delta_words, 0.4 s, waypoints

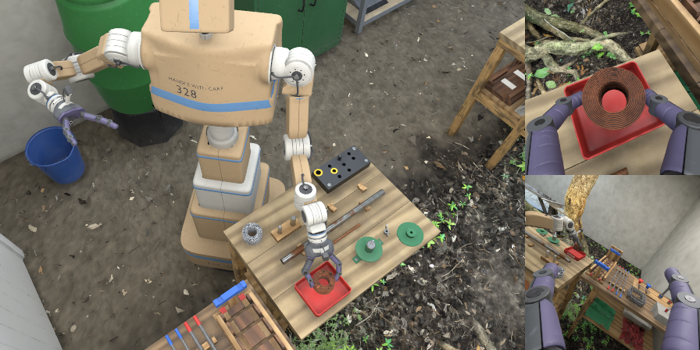R -516 1053 790, 78 7 -62, -54 -43 -72, 126, tips 0 -74 146, 0 74 147. L 182 1401 453, 17 74 -65, -97 0 -25, 66, tips 0 43 146, 0 -39 146. Base. Camera 1500, -1 85 52, 100 1 0

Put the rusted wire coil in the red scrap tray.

R right 0 tipaway 0 L right 3 down 33 near 2 tipaway 0 close 15t500482497i500527494 B500500500
